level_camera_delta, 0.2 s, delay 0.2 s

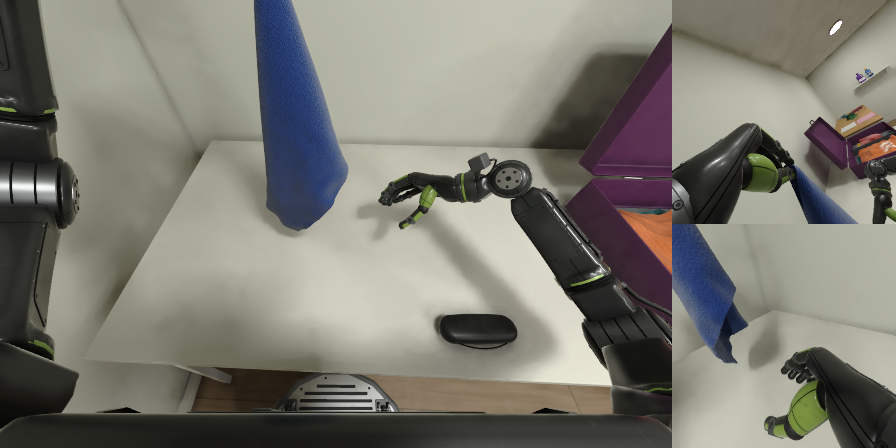R 131 433 375, -67 68 -31, -42 -1 91, 64, tips 15 7 124, 21 86 125, 4 86 125, -13 87 122, -28 89 109. L -82 18 393, 74 65 19, -62 76 -18, 0, tips 16 -39 125, 22 -55 127, 3 -45 125, -12 -47 122, -28 -49 109. Base. Head 0 52. Camera 586, 0 79 62, 100 0 0

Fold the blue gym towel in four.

R489500502499498503501t500500500i500500500m500501500r500500500l500500500 L503486491500502500500t504458477i497525488m502510494r500499500l500500500 E499500
